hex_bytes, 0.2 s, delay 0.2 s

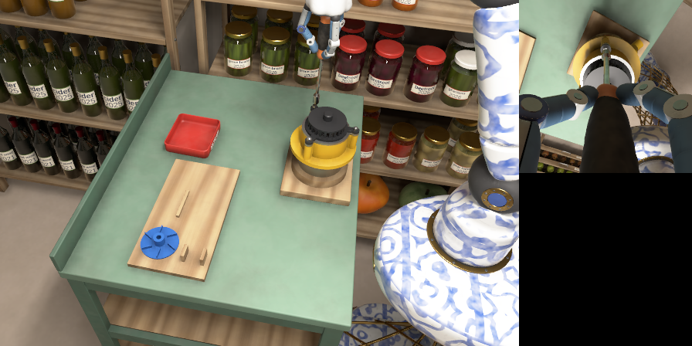R 152 550 876, 2 100 -1, 97 -2 -23, 19, tips 0 -15 146, 16 10 146, -15 9 147. Base. Camera 879, 2 73 68, 100 -3 0

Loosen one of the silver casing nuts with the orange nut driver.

80B7FE84E8027F79C6F99800800800800800800800800800800800800
